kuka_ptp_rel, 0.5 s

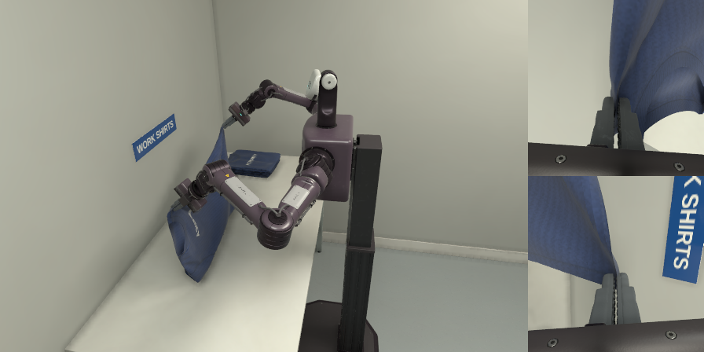R joints 88 81 -63 116 -65 -11 21, 573 -325 1282, 79 14 -60, 59 13 80, 2. L joints 60 77 -46 120 -60 -24 21, 572 291 1191, 76 -11 -64, -63 13 -77, 4. Torso joints 834. Base. Camera -23 1327 1909, 21 -86 -47, -97 -22 -4

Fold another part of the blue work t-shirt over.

R: PTP_REL {A1 0.72, A2 -5.88, A3 2.02, A4 -6.32, A5 5.39, A6 -6.98, A7 -1.21}
R: GRIP(0.0)
L: PTP_REL {A1 2.72, A2 -7.40, A3 0.94, A4 -5.63, A5 3.72, A6 -10.09, A7 -0.77}
L: GRIP(0.1)
